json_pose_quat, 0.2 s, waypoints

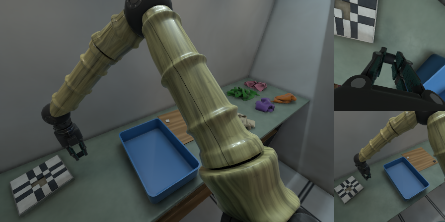R 705 46 148, 0 0 -100, 19 -98 0, 25. Base. Camera 122 -50 707, 66 -46 -60, -57 -82 0
{"arm": {"position": [0.705, 0.046, 0.148], "rotation": [0.001, 0.996, 0.094, 0.001], "gripper": 0.025}, "base": [0.000, 0.000, 0.000]}

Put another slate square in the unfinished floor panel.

{"arm": {"position": [0.714, 0.100, 0.141], "rotation": [-0.003, 0.995, 0.103, 0.003], "gripper": 0.020}}
